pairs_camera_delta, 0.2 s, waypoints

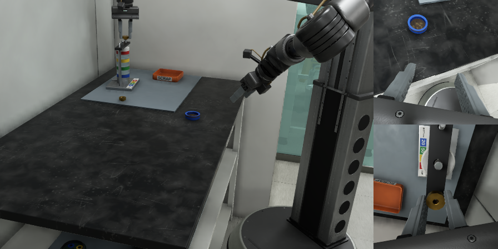R -260 -377 1750, -4 92 39, -98 3 -19, 27. L 182 -96 1391, -49 50 71, 70 -26 67, 62. Base. Camera 1348, 4 -92 -39

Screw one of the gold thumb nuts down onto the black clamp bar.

R: position x=+0 y=+2 z=+1 rotation rx=+0.0 ry=+0.0 rz=+0.1 grip=-6 | L: position x=+0 y=+0 z=+0 | base forward=+0 left=+0 turn_left=+0.0
